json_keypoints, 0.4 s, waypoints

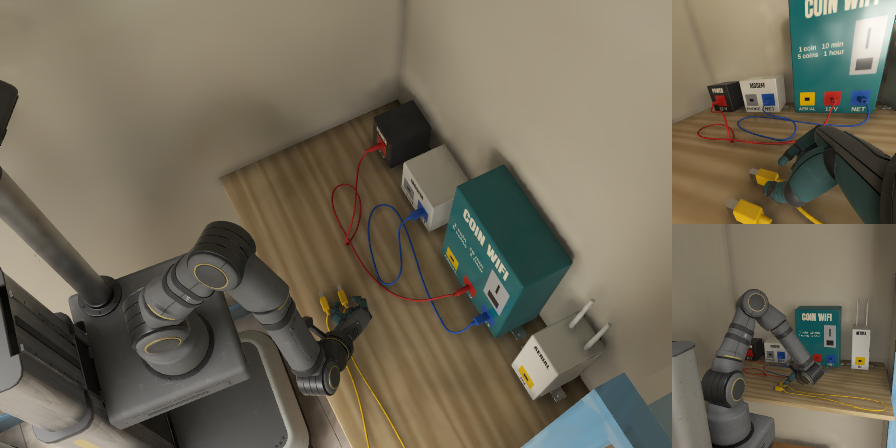R 404 -51 865, 2 77 -64, 100 -3 0, 14, tips 12 21 104, 12 58 105, 6 36 62. Base. Camera 251 -518 2254, 13 41 -90, 93 -37 -4
{"arm": {"points": [401.3, -142.6, 942.6, 387.1, -50.2, 865.5, 421.0, -51.4, 865.4], "thumb": [12.5, 20.8, 104.3], "index": [12.4, 58.3, 105.3], "middle": [5.6, 36.2, 62.5]}, "base": [0.0, 0.0, 0.000]}

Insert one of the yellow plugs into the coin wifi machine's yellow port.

{"arm": {"points": [401.1, -133.7, 930.6, 387.0, -41.4, 853.4, 420.5, -42.5, 853.2], "thumb": [12.4, 20.7, 104.4], "index": [12.1, 58.3, 105.3], "middle": [5.5, 36.6, 61.8]}}
